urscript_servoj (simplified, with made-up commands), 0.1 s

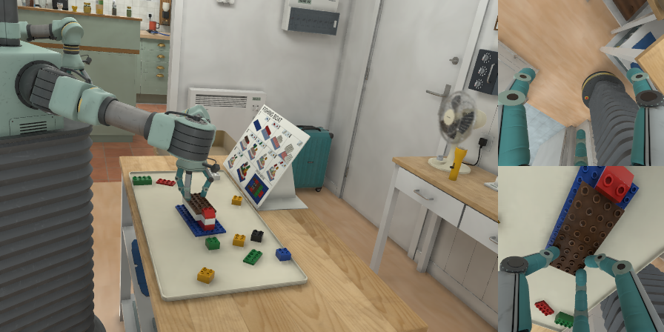R joints 70 69 -81 121 -133 103 42, 383 -349 71, -1 0 -100, -92 39 1, 34, tips 0 -45 146, 13 8 145, -13 8 145. L joints 105 71 -94 109 -124 122 -49, 416 409 229, 0 -1 -100, 70 -71 0, 142, tips 0 82 147, 71 -41 147, -71 -41 147. Torso joints 362. Base. Camera -472 -1247 648, 73 58 -35, 65 -75 12
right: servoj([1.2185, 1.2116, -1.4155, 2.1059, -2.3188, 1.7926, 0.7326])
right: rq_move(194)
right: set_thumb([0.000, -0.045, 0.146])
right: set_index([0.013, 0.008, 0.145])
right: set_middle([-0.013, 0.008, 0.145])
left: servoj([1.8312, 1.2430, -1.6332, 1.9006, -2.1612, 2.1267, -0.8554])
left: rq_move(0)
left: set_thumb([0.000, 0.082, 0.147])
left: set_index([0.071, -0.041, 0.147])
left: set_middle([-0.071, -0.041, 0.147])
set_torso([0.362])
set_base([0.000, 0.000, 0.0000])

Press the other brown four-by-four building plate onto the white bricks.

right: servoj([1.2258, 1.2096, -1.4147, 2.1169, -2.3266, 1.8066, 0.7391])
right: rq_move(221)
right: set_thumb([0.000, -0.031, 0.144])
right: set_index([0.001, 0.000, 0.139])
right: set_middle([-0.001, 0.000, 0.139])
left: servoj([1.8344, 1.2498, -1.6328, 1.9049, -2.1610, 2.1287, -0.8585])
set_base([0.000, 0.000, -0.0002])
